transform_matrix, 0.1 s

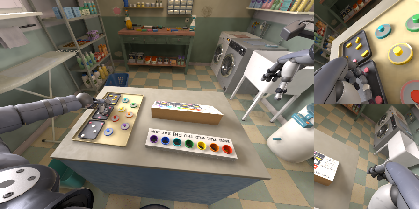R 567 -222 339, 0 0 -100, 100 0 0, 96, tips 15 -12 123, 21 106 124, 4 106 125, -13 107 122, -28 104 102. L 509 523 3, 0 0 -100, -94 -35 0, 4, tips 18 -33 106, 18 -60 107, 6 -44 68, -10 -40 60, -21 -40 54. Base. Head 20 42. Camera 128 28 553, 70 25 -67, 34 -94 0
right matrix: 0.000 1.000 -0.001 0.567 1.000 0.000 0.001 -0.222 0.001 -0.001 -1.000 0.339; gripper: 0.096; thumb: 0.015 -0.012 0.123; index: 0.021 0.106 0.124; middle: 0.004 0.106 0.125; ring: -0.013 0.107 0.122; little: -0.028 0.104 0.102
left matrix: 0.352 -0.936 0.003 0.509 -0.936 -0.352 -0.003 0.523 0.004 -0.002 -1.000 0.003; gripper: 0.004; thumb: 0.018 -0.033 0.106; index: 0.018 -0.060 0.107; middle: 0.006 -0.044 0.068; ring: -0.010 -0.040 0.060; little: -0.021 -0.040 0.054
base: 0.000 0.000 0.000
head: 0.347 0.736

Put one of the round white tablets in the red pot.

right matrix: 0.000 1.000 -0.001 0.568 1.000 0.000 0.000 -0.222 0.000 -0.001 -1.000 0.339
left matrix: 0.352 -0.936 -0.002 0.509 -0.936 -0.352 -0.004 0.523 0.003 0.003 -1.000 0.002; gripper: 0.000; thumb: 0.018 -0.037 0.105; index: 0.019 -0.055 0.106; middle: 0.006 -0.044 0.066; ring: -0.010 -0.041 0.058; little: -0.021 -0.040 0.053
